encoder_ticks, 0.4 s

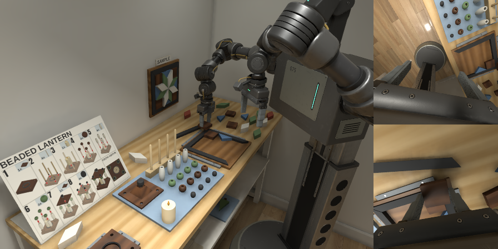R joints 68 83 -94 124 -70 -16 5, 305 -484 69, 0 0 -100, -84 -55 0, 58. L joints 124 -3 -91 123 -67 26 -138, 317 -19 333, 0 0 -100, 0 -100 0, 110. Torso joints 784. Base. Camera 838 773 779, -28 -84 -47, -95 31 3
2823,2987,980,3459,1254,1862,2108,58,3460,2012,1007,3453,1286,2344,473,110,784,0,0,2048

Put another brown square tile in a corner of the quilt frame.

2914,2775,915,3459,1199,1854,2286,48,3458,2012,1006,3455,1287,2341,475,110,786,0,0,2048
